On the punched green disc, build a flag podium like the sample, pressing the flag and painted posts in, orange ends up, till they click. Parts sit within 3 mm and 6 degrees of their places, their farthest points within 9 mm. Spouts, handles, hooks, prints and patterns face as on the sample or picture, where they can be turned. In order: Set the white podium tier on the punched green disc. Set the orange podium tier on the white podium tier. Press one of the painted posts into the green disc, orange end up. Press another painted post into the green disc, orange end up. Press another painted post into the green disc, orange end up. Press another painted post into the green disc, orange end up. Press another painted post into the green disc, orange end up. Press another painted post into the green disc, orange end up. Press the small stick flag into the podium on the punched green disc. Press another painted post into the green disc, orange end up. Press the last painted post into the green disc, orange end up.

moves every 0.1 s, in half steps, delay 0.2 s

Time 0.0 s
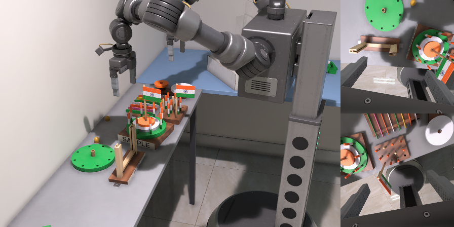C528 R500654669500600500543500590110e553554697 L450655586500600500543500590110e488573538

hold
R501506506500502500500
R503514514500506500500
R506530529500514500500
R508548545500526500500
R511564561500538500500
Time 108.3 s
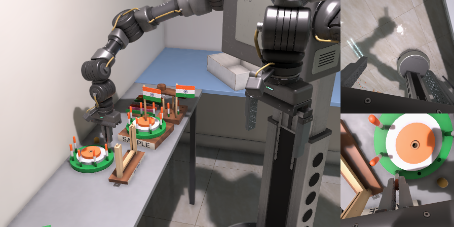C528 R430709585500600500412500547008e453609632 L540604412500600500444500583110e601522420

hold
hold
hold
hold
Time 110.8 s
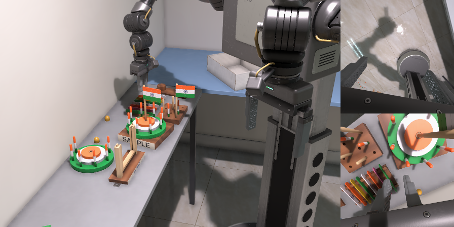C528 R465683649498600502449500414025e486573687 L540604412500600500444500583110e601522420

R606460502500454500500
R606464498500464500500
R595478496500480500500
R575496496e526490509
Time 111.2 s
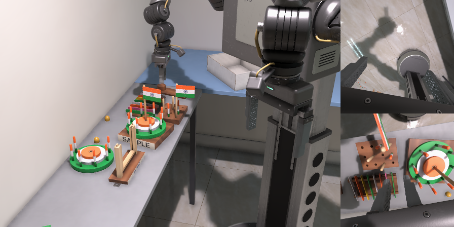C528 R486674651497600501483500402025e499563693 L540604412500600500444500583110e601522420

R544512498e509506504
R518520499e498516500
R504514501
hold
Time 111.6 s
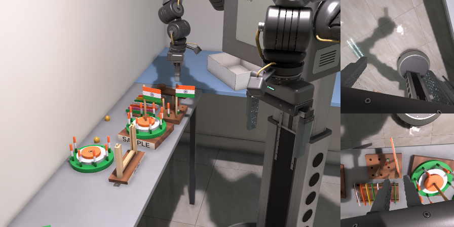C528 R500674650496600501488501401025e505560695 L541604412500600500444500583110e601522420

hold
hold
R500514500500502500500
R500532500500504500500
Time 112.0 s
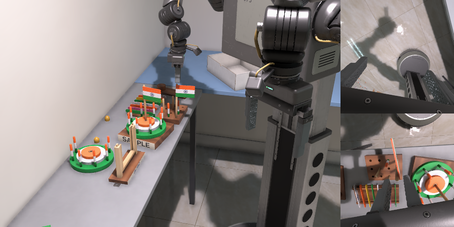C528 R500675650497600501488501401025e504561695 L540604412500600500444500583110e601522420

R498560500500506498500
R496580501
R496586503500502500500
R498578502e434556466
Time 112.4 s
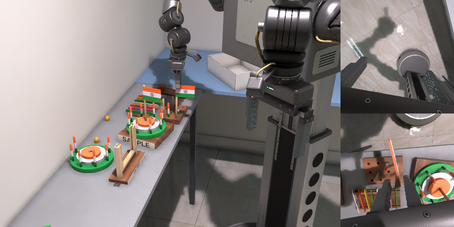C528 R500684650498600501485501401025e500566694 L540604412500600500444500583110e601522420

R500554502e450542471
R502534500
hold
R500504498
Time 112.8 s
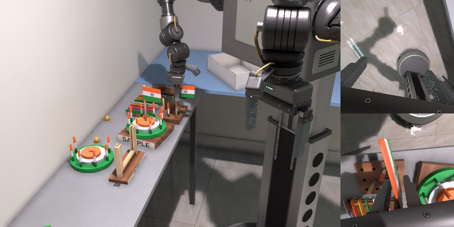C528 R500698650498600501485501401025e487577688 L540604412500600500444500583110e601522420

hold
hold
R500500500500500500476
hold
hold
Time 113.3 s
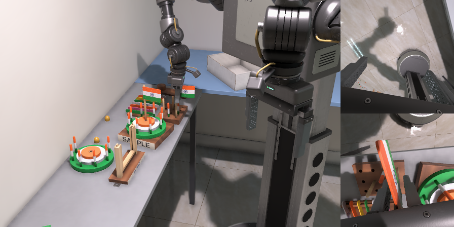C528 R500700650497600501485501401025e486578687 L540604412500600500444500583110e601522420

hold
hold
hold
R500498500
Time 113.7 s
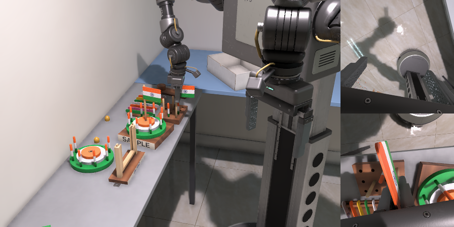C528 R500700650497600501485501401010e486578687 L540604412500600500444500583110e601522420

R500490500
R500478500
R500466500
R502454500
R498432500500502500500
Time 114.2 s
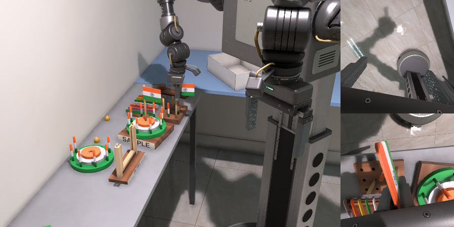C528 R500697650497600501485501401010e487577688 L540604412500600500444500583110e601522420

R490412502500504500500
R472404503500504500500
R451406509500504498500e554436516
R426428516500506498500e534458508
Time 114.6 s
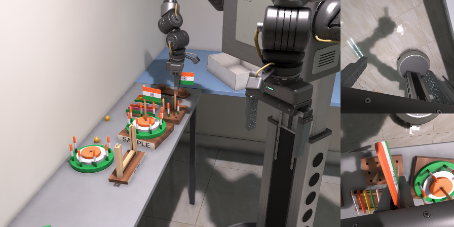C528 R498682650497600501483500401010e495566692 L540604412500600500444500583110e601522420

R402458520e508486500
R390486521502506500500
R384502520500508500500
R384508512500508500500
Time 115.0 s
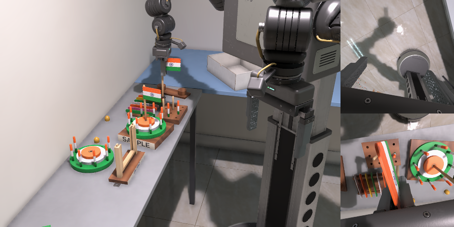C528 R482669654498600501480500402010e503556694 L541604412500600500444500583110e601522420

R388510501500506500500
R392510480502506500500
R400510458500506500500
R410512433500506500500
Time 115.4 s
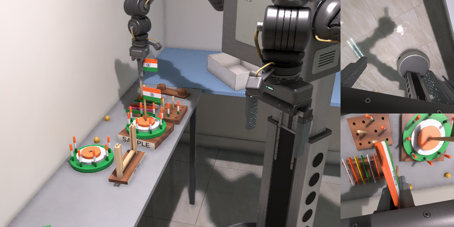C528 R458670655499600501475500403010e494563691 L540604412500600500444500583110e601522420

R421512417500506500500
R437512404502508500500
R450512397500508500500
R459510392500506500500
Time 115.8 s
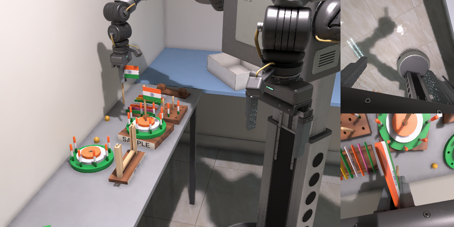C528 R440673641499600500470500405010e480576682 L540604412500600500444500583110e601522420

R466510393500506500500e437544422
R467510388500506500500e435526415
R466510393500506500500e439510412
R463510391500506500500e439500404
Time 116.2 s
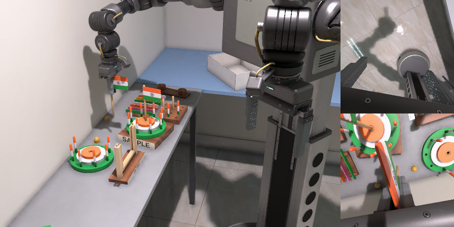C528 R432675619500600500465500406010e465588667 L540604412500600500444500583110e601522420

R462512395500506500500e445492401
R456512396e450490395
R451514401500504502500e457494392
R453526413500504502500
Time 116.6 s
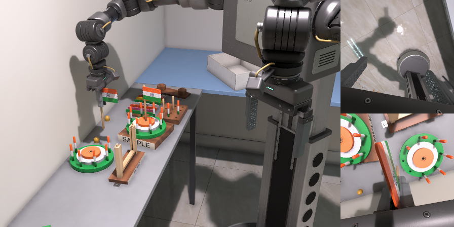C528 R424678596501600500461501408010e453588647 L540604412500600500444500583110e601522420

R458536430500504500500
R476540458
R491532483498502502500
R500520498
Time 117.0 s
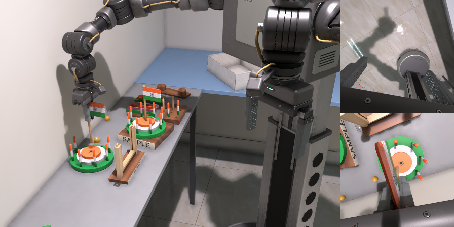C528 R415683579501600501459501409010e446590626 L540604412500600500444500583110e601522420

hold
hold
hold
hold
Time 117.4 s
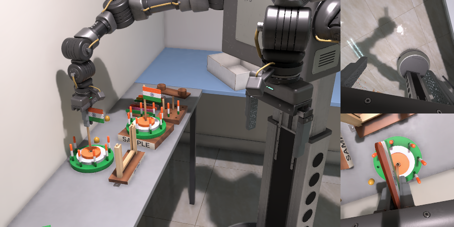C528 R414687578500600500458500409010e446592623 L540603413500600500444500583110e601522420

hold
R500502500
R502506498
R502510498
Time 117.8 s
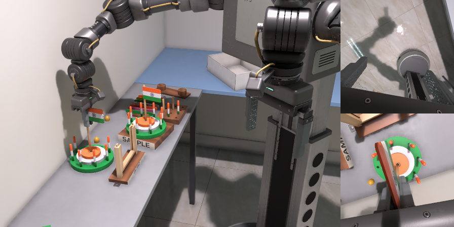C528 R414687578500600500458500409010e446592623 L540604412500600500444500583110e601522420

R502510498
R502512498
R500512500
R500510502
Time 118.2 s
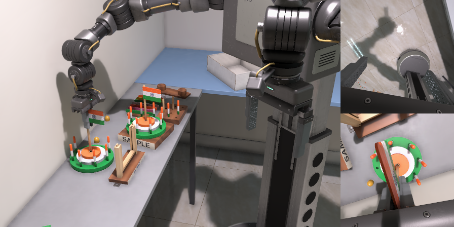C528 R415689578500600500458500409010e446593622 L540604412500600500444500583110e601522420

R500510502
R500510500
R500510500
R500510500
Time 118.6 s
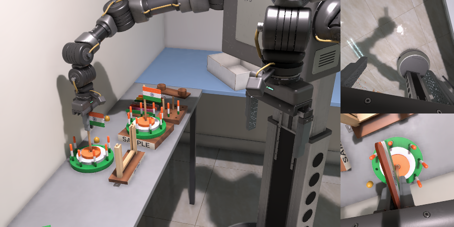C528 R415691578500600500458500409010e446595621 L540604412500600500444500583110e601522420

R500512500
R500512500
R500512500
R500512500
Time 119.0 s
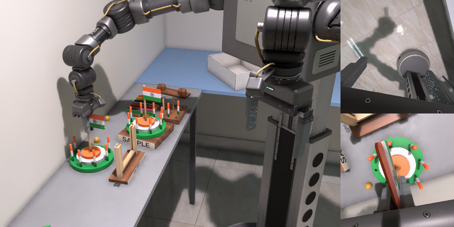C528 R415694578500600500458500409010e447596621 L540604412500600500444500583110e601522420

R500510500
R502510500
R502510500
R500512500
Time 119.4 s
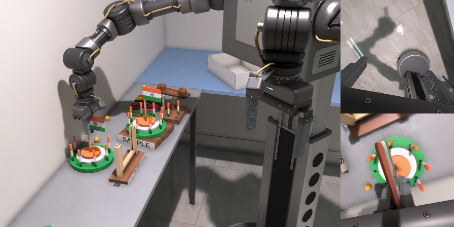C528 R415696578500600500458500409010e447598620 L540604412500600500444500583110e601522420

R500518500
R500522500
R500526502
R500530502
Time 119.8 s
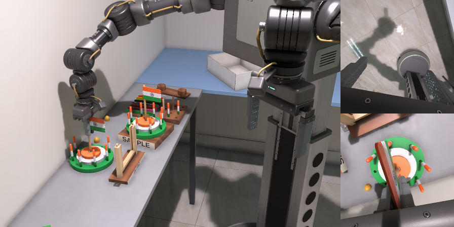C528 R415696577499600501458500409010e447598619 L541603412500600500444500583110e601522420

R500534502
R500536502
R496504501
hold
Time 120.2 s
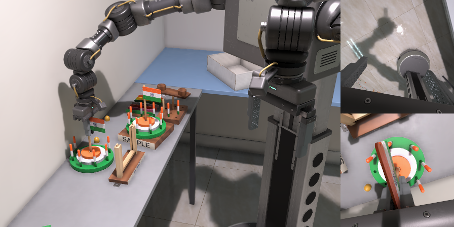C528 R415697578499600501458500409010e447598619 L542604412500600500444500583110e601522420

hold
hold
hold
hold
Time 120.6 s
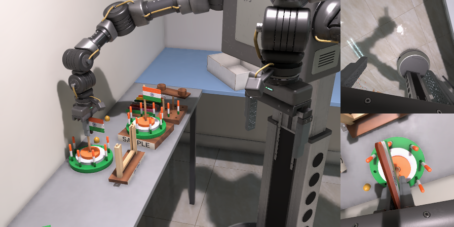C528 R414697577499600500458500409010e447598619 L540604412500600500444500583110e601522420

R500500500500500500500
hold
hold
hold
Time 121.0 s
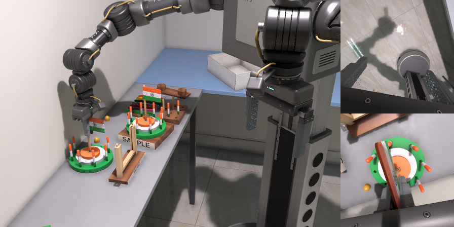C528 R414697577499600500459500409010e447598619 L540604412500600500444500583110e601522420

R500500500500500500510
hold
hold
hold
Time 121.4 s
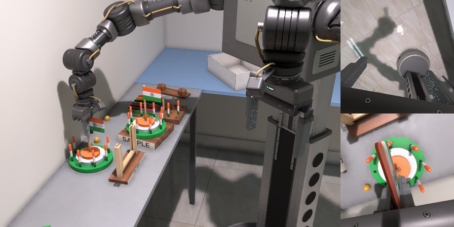C528 R414697577499600500458500409010e447598619 L540604412500600500444500583110e601522420

R500496502
R502486502
R504468501500500498500
R502440502
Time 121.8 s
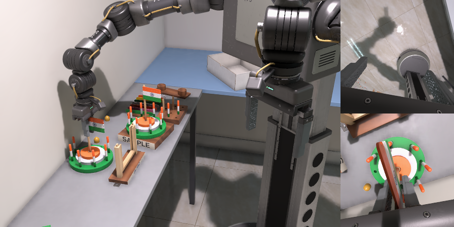C528 R414696578499600500458500409020e447598619 L540604412500600500444500583110e601522420

R500412502
R500400502e492438520
R503402506e491422518
R511430524e498430531
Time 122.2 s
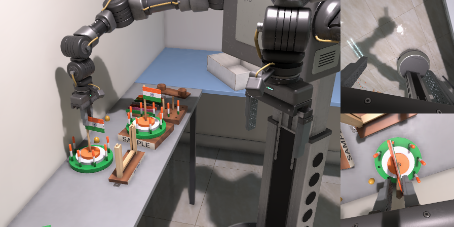C528 R414682578500600500458500409020e446592623 L540604412500600500444500583110e601522420

R519462547500502500500e508452551
R531490578500506498500e518478576
R539504597499512496500e532492594
R545510608497524494500e537502601
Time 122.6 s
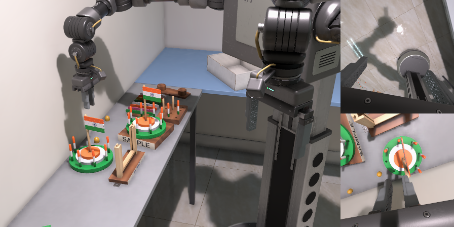C528 R417669584500600500458500409020e446579630 L540604412500600500444500583110e601522420

R547510607495534493500
R548510605494542491500
R553510600494548491500
R560510594492552491500
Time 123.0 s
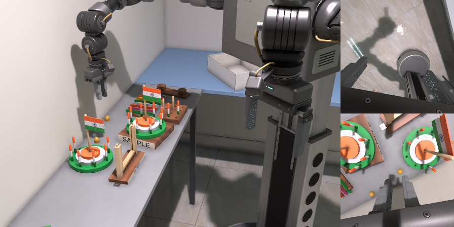C528 R426671606504600497441500419020e454578651 L540603413500600500444500583110e601522420

R570510591490554492500
R577508583488554492500
R584508578486558492500
R588508569487558494500
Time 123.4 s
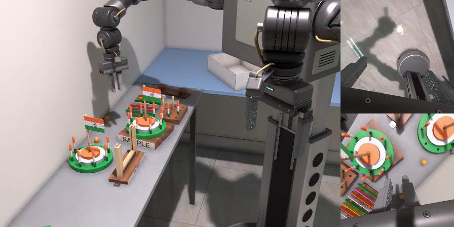C528 R440673626507599489415500447020e468578672 L540604412500600500444500583110e601522420

R595508562487560496500
R601508552486560499500e620476565
R603508548486558499500e625476558
R602508542486556501500e629478549
